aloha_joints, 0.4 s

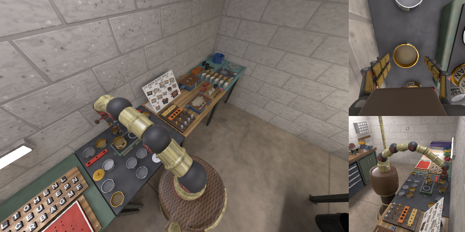R joints -3 56 16 54 1 54 92, 804 43 68, 0 1 -100, -100 0 0, 96. Torso joints 276. Base. Camera 30 134 961, 39 -48 -79, -77 -64 1
[-0.051, 0.972, 0.288, 0.943, 0.010, 0.934, 1.613, 0.73, 0.276, 0.000, 0.000, 0.000]

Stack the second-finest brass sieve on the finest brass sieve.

[-0.051, 1.032, 0.286, 0.904, 0.009, 0.917, 1.613, 0.52, 0.276, 0.000, 0.000, 0.000]
